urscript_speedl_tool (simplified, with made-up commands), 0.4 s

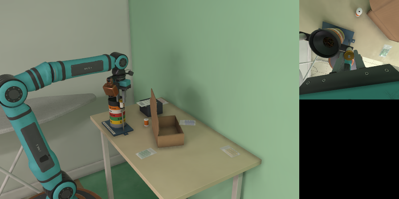R -179 664 1503, 0 100 0, 87 0 -49, 29. Camera 870, -1 41 91, 100 3 0

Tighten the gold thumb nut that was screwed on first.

speedl(in_tool([0.000, 0.000, 0.000, 0.00, 0.00, 0.01]), a=5)
rq_move(143)
